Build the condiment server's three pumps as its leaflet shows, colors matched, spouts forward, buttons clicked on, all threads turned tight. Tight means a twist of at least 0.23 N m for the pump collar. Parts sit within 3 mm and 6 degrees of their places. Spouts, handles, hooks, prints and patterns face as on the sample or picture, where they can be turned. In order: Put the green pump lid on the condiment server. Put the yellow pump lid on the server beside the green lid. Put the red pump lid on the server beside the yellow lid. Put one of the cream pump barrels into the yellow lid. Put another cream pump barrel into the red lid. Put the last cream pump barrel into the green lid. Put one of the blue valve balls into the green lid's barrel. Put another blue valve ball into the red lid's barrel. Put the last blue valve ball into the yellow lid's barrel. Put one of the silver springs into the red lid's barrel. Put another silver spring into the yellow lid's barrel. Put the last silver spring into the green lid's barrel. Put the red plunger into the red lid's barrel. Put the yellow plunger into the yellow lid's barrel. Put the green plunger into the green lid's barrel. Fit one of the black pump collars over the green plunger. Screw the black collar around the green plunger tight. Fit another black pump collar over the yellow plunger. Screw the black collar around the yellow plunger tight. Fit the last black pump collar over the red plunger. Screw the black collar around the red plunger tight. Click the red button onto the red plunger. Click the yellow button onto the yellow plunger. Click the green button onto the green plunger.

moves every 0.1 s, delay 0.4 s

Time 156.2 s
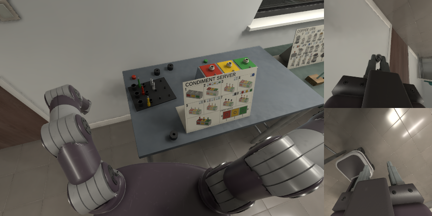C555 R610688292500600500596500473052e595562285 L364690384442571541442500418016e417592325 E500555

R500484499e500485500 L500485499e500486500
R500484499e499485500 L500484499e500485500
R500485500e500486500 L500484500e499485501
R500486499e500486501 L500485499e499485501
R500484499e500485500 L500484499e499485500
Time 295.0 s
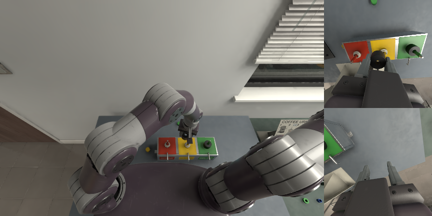C555 R609690292500600500596500473052e595565286 L534684333499600500596501471042e502572305 E500555

L503515494
L500519498
L499520499
L499519499
L499518499
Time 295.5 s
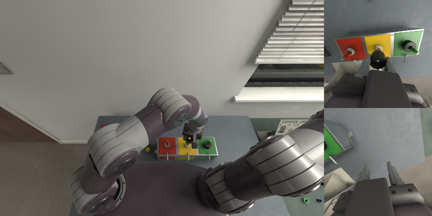C555 R609691292500600500596500473052e595565286 L539686328500600500596500471042e505573302 E500555

L499515499
L499511499
L499506499
hold
hold
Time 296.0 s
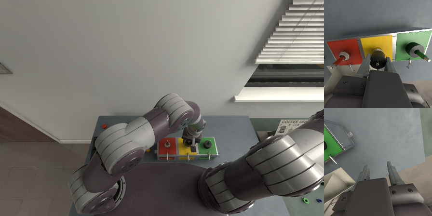C555 R609690292500600500596500473052e595565285 L540697327500600500596500471042e508582304 E500555

hold
L499501500
L499503500
L499504499
L499505499
L499505499
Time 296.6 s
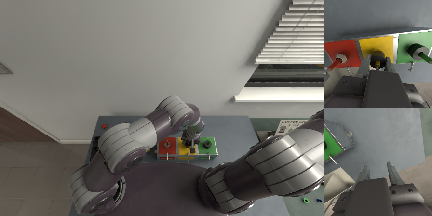C555 R609690292500600500596500473052e595565286 L540700327500600500596500471042e509584304 E500555

L499505499
L500505499
L500506499
L500499499
hold
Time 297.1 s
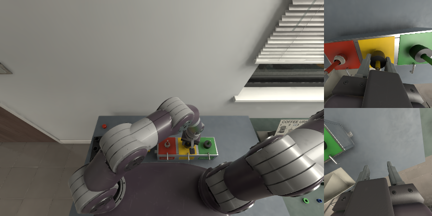C555 R609690292500600500596500473052e595565286 L540703327500600500596500471042e510586305 E500555

hold
hold
hold
hold
L500500500500518500500
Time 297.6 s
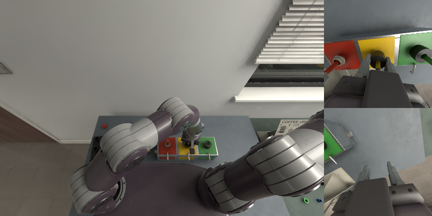C555 R610691292500600500596500473052e596565285 L540703327500600500596500471042e510586305 E500555

L500500500500537500500
L500500500500547500500
L501500500500552500500
L501500500500555500500
L501500500500555500500
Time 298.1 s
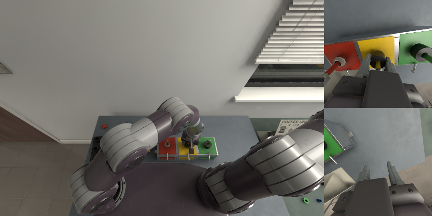C555 R610690292500600500596500473052e596565286 L540703327500600500592500462042e510587305 E500555

L502500500500554499500
L502500499500555499500
L502500499500556499500
L502500499499556500500
L502500498499554500500
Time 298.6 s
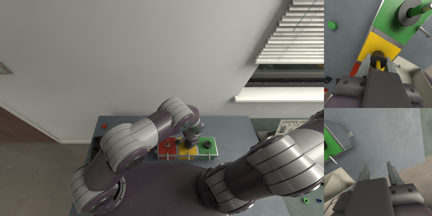C555 R610690292500600500596500473052e596565286 L540703327500600500533500406042e510587305 E500555

L502500498499555499500
L502500498499555499500
L502500497499555499500
L502500497499555499500
L502500497499554499500
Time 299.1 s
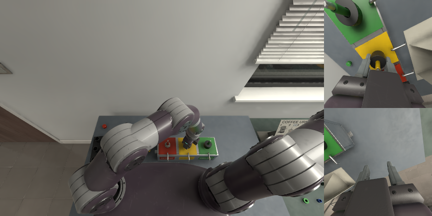C555 R610690292500600500596500473052e596565285 L540703327499600500431500428042e510587305 E500555

L501500497499550499500
L501501496499544499513
L501500496499527499500
L500500498
hold
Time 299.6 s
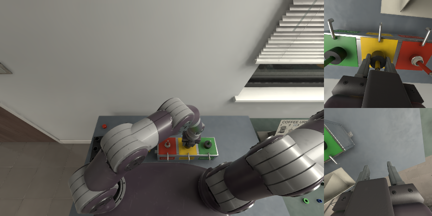C555 R610690292500600500596500473052e596565285 L540703327499600500402499520042e510587305 E500555

L498499500500500500500
hold
hold
hold
L499499499500481500500
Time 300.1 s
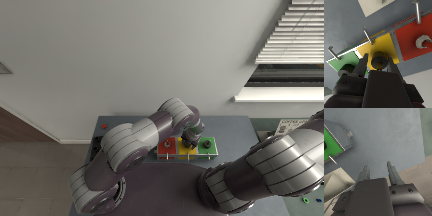C555 R609691292500600500596501473052e595565286 L540704327500600500418500558055e510587305 E500555

L499499499501462500500
L499499499501451500500
L499500499500447500500
L499500499500445500500
L499499499501444500500
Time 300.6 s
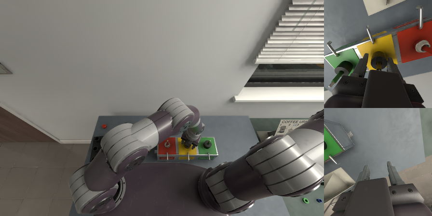C555 R609690292500600500596500473052e595565286 L540703327500600500409500542055e510587305 E500555

L499499499501444500500
L499499499500444500500
L498499499500444500500
L498499500500444501500
L499500500500444501500
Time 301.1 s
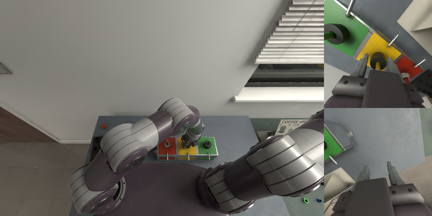C555 R609690292500600500596500473052e595565285 L540703327500600500415500447055e510587305 E500555

L499500499500444500500
L499499499501444500500
L499499499501444500500
L499499499500444500500
L499499499500445500500
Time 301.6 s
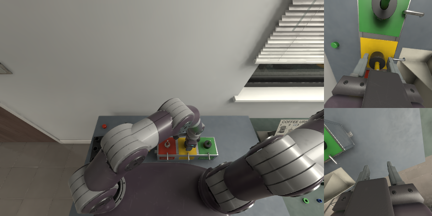C555 R609690292500600500596500473052e595565286 L540704327499600500504500400055e510587305 E500555

L499499500500445500500
L499499500500444500500
L499499499501443500500
L499500499501444500500
L499500499500445500500
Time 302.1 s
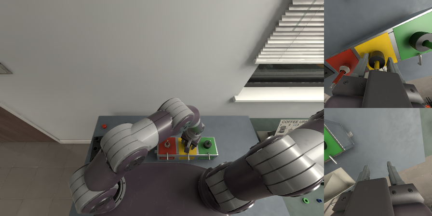C555 R609690292500600500596500473052e595565286 L540703327499600500588500452055e510587305 E500555

L499499499500444500500
L499499499501444500500
L499499499501445500500
L499499499500444500500
L499499500500445500500
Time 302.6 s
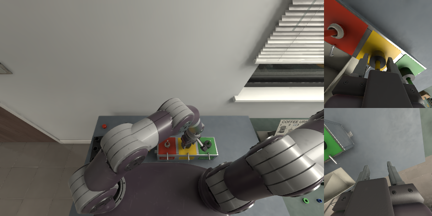C555 R609690292500600500596500473052e595565286 L540704327500600499586501552055e510587305 E500555

L499499500500448500500
L499499499501456500500
L499499499501473500500
hold
hold
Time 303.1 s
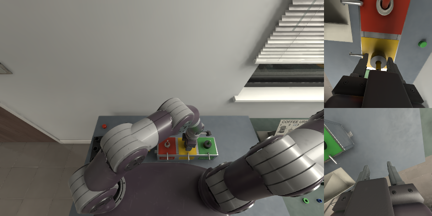C555 R609690292500600500596500473052e595565286 L540703327500600500500500600055e510587305 E500555

L499500499500500500484
hold
hold
hold
hold
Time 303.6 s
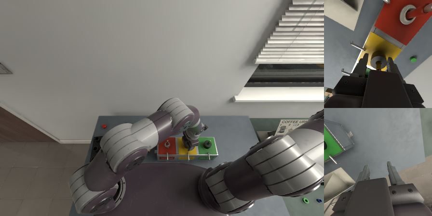C555 R609690292500600500596500473052e595565286 L540703327500600500468500595055e510587305 E500555

L499499498500501500496
hold
hold
L499499498499518500500
L500499498499538500500
L500499498500550500500
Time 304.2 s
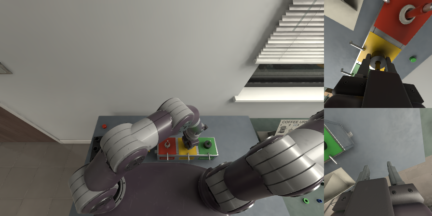C555 R609691292500600500596500473052e595565285 L540703327500600500468500595042e510587305 E500555

L500499498500554500500
L500499498499556500500
L500499498499556500500
L500499498499557499500
L500500498499557499500
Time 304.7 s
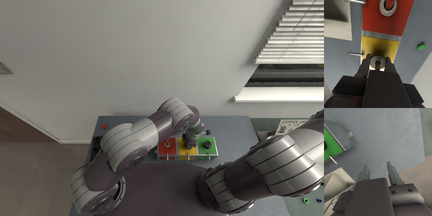C555 R609690292500600500596500473052e595565285 L540704327500600500513500599042e510587305 E500555

L500499498499556500500
L500499498499557500500
L501500498499557500500
L501500498499557499500
L501500498499557499500
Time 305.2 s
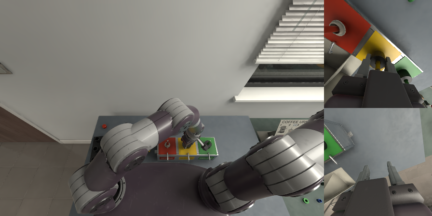C555 R610690292500600500596500473052e596565285 L540704327500600500592500540042e510587305 E500555

L501500498499557499500
L501499498499557500500
L502499498499556500500
L502500498499556499500
L502500498499557499500
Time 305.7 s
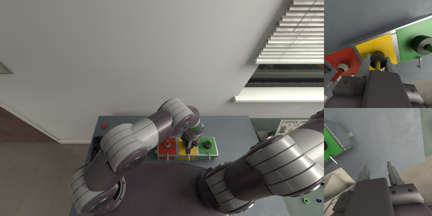C555 R610690292500600500596500473052e596565285 L540704327500600500581500441042e510587305 E500555

L502500497499557499500
L502500497499558499500
L502500497499557499500
L501500497499557500500
L501500497499557500500
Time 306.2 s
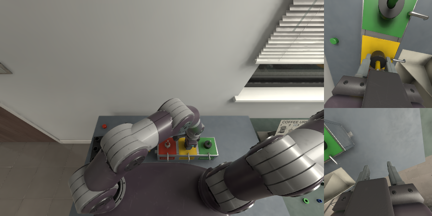C555 R610690292500600500596500473052e596565285 L540704327499600501491501400042e511587305 E500555

L501500496499557500500
L501500496499556500500
L500500496499557500500
L500500496499553500500
L500500496499545500513
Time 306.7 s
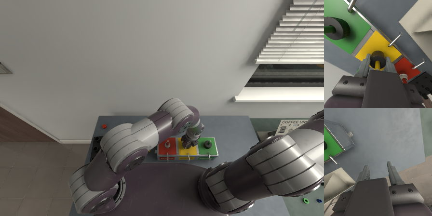C555 R610690292500600500596500473052e596565285 L540704327500600501409500458042e510587305 E500555

L500500497499528500500
hold
hold
hold
hold
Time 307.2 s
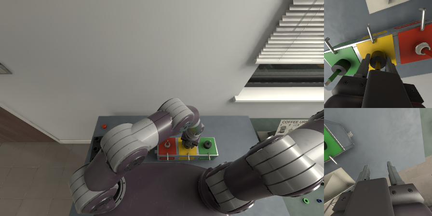C555 R610690292500600500596500473052e596565285 L540704327500600500413500550055e510588304 E500555

L499499499
hold
hold
L499499499500482500500
L499499499500462500500
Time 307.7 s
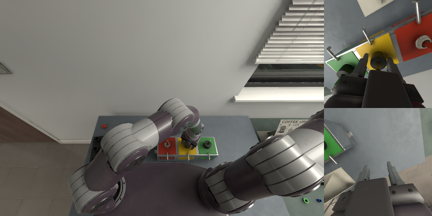C555 R609690292500600500596500473052e595565286 L540704327500600500418500558055e510588305 E500555

L499499499500451500500
L499499500501446500500
L499499500501445500500
L499499499500445500500
L499499499500444500500
L499500499500444501500
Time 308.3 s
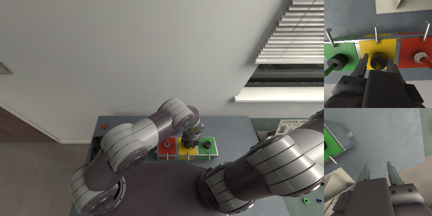C555 R609690292500600500596500473052e595565286 L540704327500600500401500515055e510588305 E500555

L499500499500444501500
L499499499500444500500
L499499499501444500500
L499499499500443500500
L499499499500444500500
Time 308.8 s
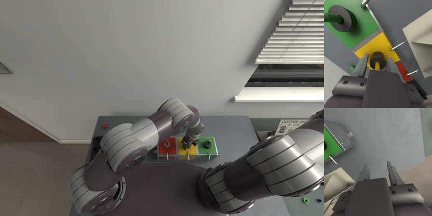C555 R609690292500600500596500473052e595565286 L540704327500600500436500423055e510588305 E500555

L499499500500444500500
L499499499500443500500
L499499499500444500500
L499499499500444501500
L499500499500444501500
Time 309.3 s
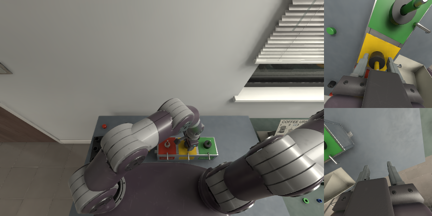C555 R609690292500600500596500473052e595565286 L540704327500600500533500406055e510588305 E500555

L499499499501444500500
L499499500501444500500
L499499500501444500500
L499499499500444500500
L500499499500444500500
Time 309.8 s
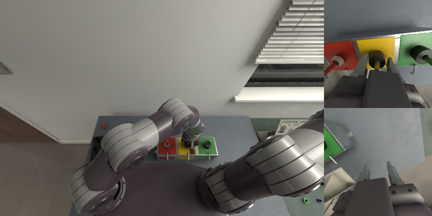C555 R609690292500600500596500473052e595565286 L540704327499600499598501481055e510588305 E500555

L499499499501444500500
L499499499501443500500
L499499499500445500500
L499500499500449500500
L499500500501456500500
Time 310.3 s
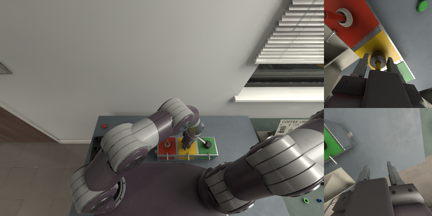C555 R609690292500600500596500473052e595565286 L540704327500600499566501575055e510588305 E500555

L499499500501474500500
L499499499500491500500
hold
L499499499500500500484
hold
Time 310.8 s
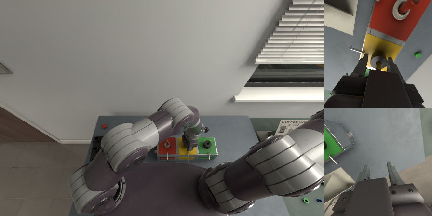C555 R609690292500600500596500473052e595565286 L540704327500600500476500597055e510588305 E500555

hold
hold
hold
L499499497500500500496
hold
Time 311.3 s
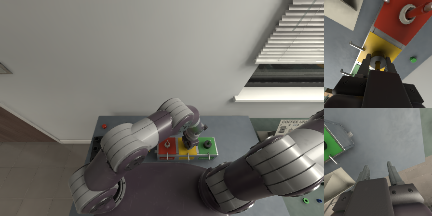C555 R609690292500600500596500473052e595565285 L540704327500600500468500595042e510588305 E500555

hold
L499500497499519500500
L499500497499538500500
L499500498499550500500
L499500498500554500500
L499500498500556499500
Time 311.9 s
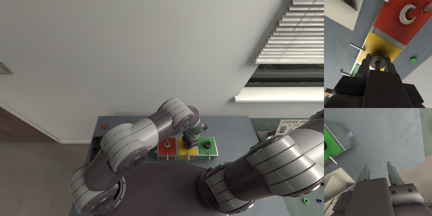C555 R609691292500600500596500473052e595565285 L540704327500600500468500595042e510587305 E500555

L500499498499556499500
L500500498499557499500
L500499498500557499500
L500499498500557500500
L500499499499557500500
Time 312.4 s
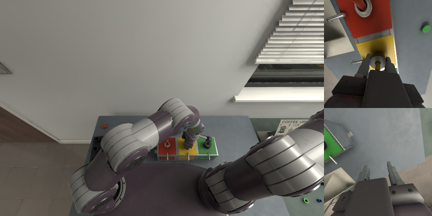C555 R609691292500600500596500473052e595565285 L540704327500600500551500586042e510588305 E500555

L500499499499557499500
L501500499499557499500
L501499499499556500500
L501499499499556499500
L501500498499557499500
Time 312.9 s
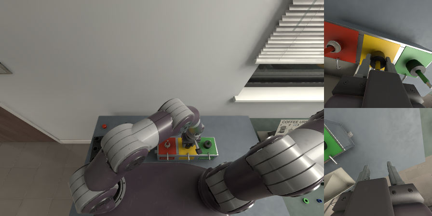C555 R609690292500600500596500473052e596565285 L540704327499600500600501500042e510588305 E500555

L501500498500557499500
L502499498499558499500
L502499498499558499500
L502499498499557499500
L502499497499557499500
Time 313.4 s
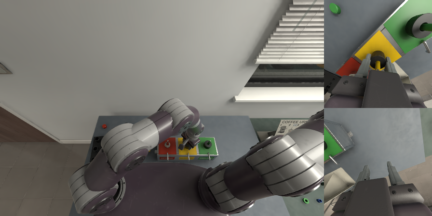C555 R610690292500600500596500473052e596565285 L540704327499600500551501414042e510588305 E500555

L502500497499557499500
L501500497499556500500
L501500497499557500500
L501500497499557500500
L501500496499557500500
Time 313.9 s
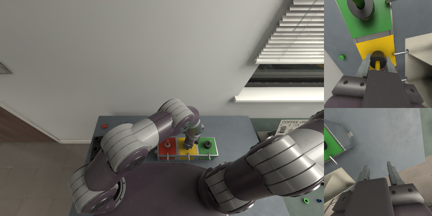C555 R610690292500600500596500473052e596565285 L540705327500600501450501413042e511588305 E500555

L501500496499557500500
L500500496499552500500
L500500496499545500513
L500500496499527500500
L500500496499510500500
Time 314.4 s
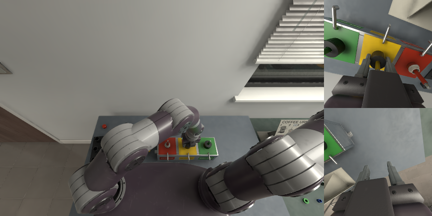C555 R610690292500600500596500473052e596565285 L540705327500600501401500488042e510588305 E500555

L499499499
hold
hold
hold
hold
